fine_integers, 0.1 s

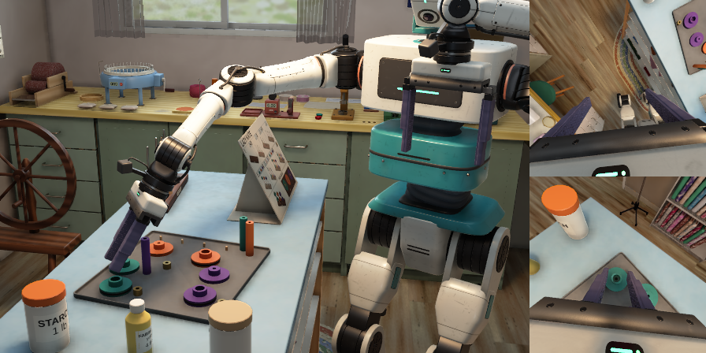R 716 -413 828, 45 -27 -85, -52 -86 0, 44. L 410 161 1101, 0 0 -100, 0 -100 0, 128. Base. Camera 1489 536 1419, -77 -55 -32, -59 81 1
71576,-41263,82838,27806,-7749,7964,4361,41012,16135,110127,31411,19,-7,12800,0,0,0

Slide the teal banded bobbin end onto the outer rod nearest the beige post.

71576,-41262,81538,27804,-7753,7966,4361,41012,16137,110131,31410,21,-4,12800,-1,0,-2
